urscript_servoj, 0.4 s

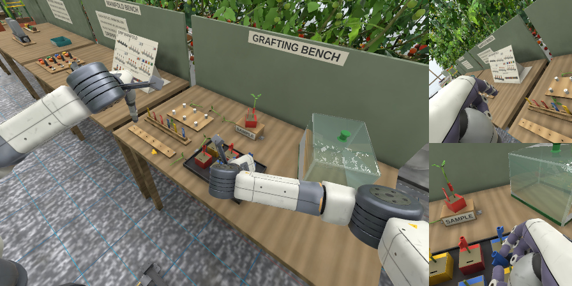R joints 64 7 -95 92 11 -94 159, 581 70 119, 55 40 -74, 58 -82 -1, 6, tips 17 31 107, 18 61 107, 7 44 68, -10 42 60, -22 40 54. L joints 47 65 -33 127 27 -93 66, 549 375 344, 35 18 -92, -81 -43 -40, 72, tips 15 13 123, 15 -105 123, 6 -43 74, -10 -40 66, -22 -39 59. Torso joints 771. Base. Head 15 45. Camera 129 21 665, 68 18 -71, 26 -97 0
servoj([1.1113, 0.1164, -1.6517, 1.5989, 0.1936, -1.6429, 2.7684]) # right
rq_move(240) # right
set_thumb([0.017, 0.031, 0.107]) # right
set_index([0.018, 0.061, 0.107]) # right
set_middle([0.007, 0.044, 0.068]) # right
set_ring([-0.010, 0.042, 0.060]) # right
set_little([-0.022, 0.040, 0.054]) # right
servoj([0.8124, 1.1420, -0.5788, 2.2192, 0.4649, -1.6233, 1.1525]) # left
rq_move(64) # left
set_thumb([0.015, 0.013, 0.123]) # left
set_index([0.015, -0.105, 0.123]) # left
set_middle([0.006, -0.043, 0.074]) # left
set_ring([-0.010, -0.040, 0.066]) # left
set_little([-0.022, -0.039, 0.059]) # left
set_torso([0.771])
set_base([0.000, 0.000, 0.0000])
set_head([0.2580, 0.7840])

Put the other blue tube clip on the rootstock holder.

servoj([0.8566, 0.0240, -1.5455, 1.4007, -0.4397, -1.4282, 3.0054]) # right
rq_move(255) # right
set_thumb([0.017, 0.035, 0.105]) # right
set_index([0.018, 0.056, 0.105]) # right
set_middle([0.007, 0.045, 0.065]) # right
set_ring([-0.010, 0.043, 0.058]) # right
set_little([-0.021, 0.041, 0.053]) # right
servoj([0.8103, 1.1424, -0.5795, 2.2198, 0.4634, -1.6220, 1.1539]) # left
rq_move(63) # left
set_thumb([0.015, 0.012, 0.123]) # left
set_index([0.016, -0.106, 0.123]) # left
set_ring([-0.010, -0.041, 0.066]) # left
set_base([0.000, 0.000, -0.0001])
